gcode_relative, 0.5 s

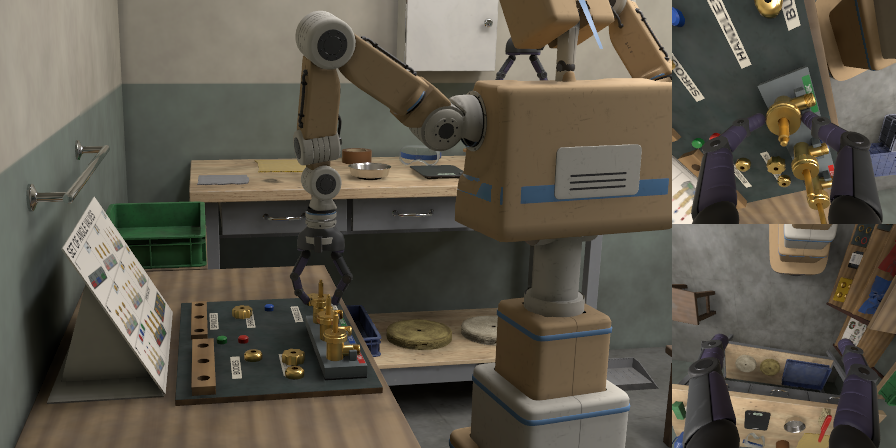R 393 -114 452, 0 0 -100, 0 100 0, 126, tips 0 -74 146, 0 74 147. L 26 520 87, 0 0 -100, -45 -89 0, 42, tips 0 29 146, 0 -30 146. Base. Camera -1484 967 609, 93 -29 -23, -30 -95 1

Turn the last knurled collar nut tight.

T2 G91 G1 X-0.1 Y-0.1 Z-0.3 A-0.1 B0.1 C10.2 S20.3
T2 M100 (thumb) 0.0 -22.0 -8.4
T2 M100 (index) 0.0 31.9 -13.0
